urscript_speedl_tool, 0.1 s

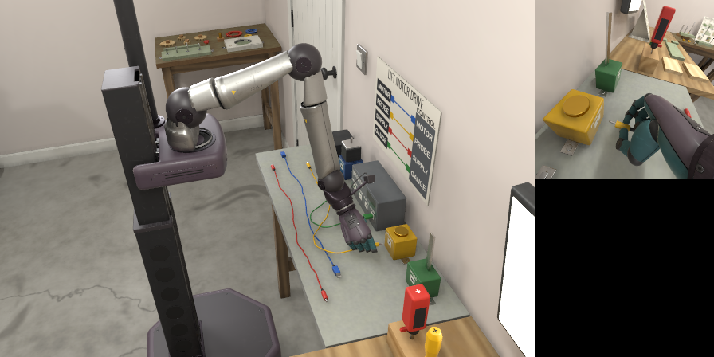R 240 1007 1085, 42 91 5, 12 0 -99, 1, tips 18 35 106, 19 56 108, 6 45 62, -10 43 56, -22 42 51. Base. Camera 1044, -4 56 83, 100 7 0

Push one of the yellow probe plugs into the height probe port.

speedl(in_tool([0.000, 0.000, 0.000, 0.00, 0.00, 0.00]), a=5)
rq_move(255)
set_thumb([0.000, 0.000, 0.000])
set_index([0.000, 0.000, 0.000])
set_middle([0.000, 0.000, 0.000])
set_ring([0.000, 0.000, 0.000])
set_little([0.000, 0.000, 0.000])
set_base([0.000, 0.000, 0.00])
